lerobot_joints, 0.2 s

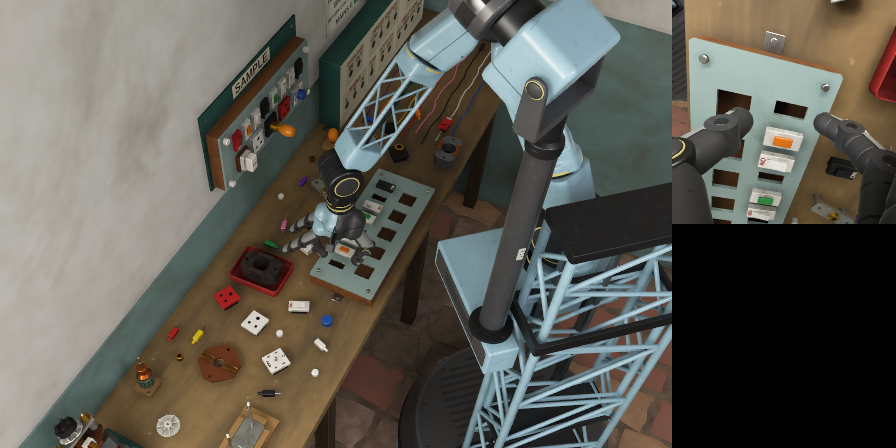R joints -30 27 39 130 -33 33 36, 273 430 890, 0 0 -100, 52 85 0, 57, tips 0 -41 175, 30 123 159, 0 39 178, -30 124 157. Torso joints 462. Camera -799 734 2347, 61 -17 -77, -26 -97 1
{"j1.pos": -29.7, "j2.pos": 27.0, "j3.pos": 39.5, "j4.pos": 130.2, "j5.pos": -32.7, "j6.pos": 32.8, "j7.pos": 35.8, "grip.pos": 37, "thumb_x.pos": 0.0, "thumb_y.pos": -41.3, "thumb_z.pos": 175.4, "index_x.pos": 30.3, "index_y.pos": 123.0, "index_z.pos": 158.6, "middle_x.pos": 0.0, "middle_y.pos": 38.8, "middle_z.pos": 178.4, "ring_x.pos": -30.3, "ring_y.pos": 124.3, "ring_z.pos": 156.8, "t1.pos": 462.0}

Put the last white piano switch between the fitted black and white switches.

{"j1.pos": -36.4, "j2.pos": 30.9, "j3.pos": 40.1, "j4.pos": 124.6, "j5.pos": -34.3, "j6.pos": 36.0, "j7.pos": 35.6, "grip.pos": 38, "thumb_x.pos": 0.0, "thumb_y.pos": -40.8, "thumb_z.pos": 175.5, "index_x.pos": 30.3, "index_y.pos": 124.9, "index_z.pos": 157.4, "middle_x.pos": 0.0, "middle_y.pos": 39.2, "middle_z.pos": 178.6, "ring_x.pos": -30.3, "ring_y.pos": 123.7, "ring_z.pos": 157.6, "t1.pos": 462.1}
